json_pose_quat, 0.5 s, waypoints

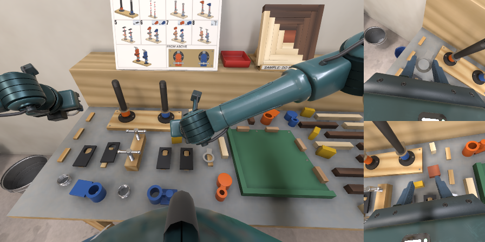R 477 -15 104, 68 9 -73, 11 -99 -1, 54. L 499 364 168, 63 23 -74, 34 -94 0, 40. Base. Head 0 44. Camera 112 0 488, 72 0 -69, 0 -100 0
{"right": {"position": [0.477, -0.015, 0.104], "rotation": [0.025, -0.928, -0.052, -0.369], "gripper": 0.054}, "left": {"position": [0.499, 0.364, 0.168], "rotation": [0.063, -0.918, -0.160, -0.356], "gripper": 0.040}, "base": [0.000, 0.000, 0.000], "head": [-0.001, 0.767]}

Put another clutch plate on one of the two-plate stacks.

{"right": {"position": [0.370, -0.078, 0.090], "rotation": [-0.053, -0.920, 0.142, -0.362]}, "left": {"position": [0.609, 0.242, 0.229], "rotation": [0.053, -0.921, -0.136, -0.362], "gripper": 0.032}}
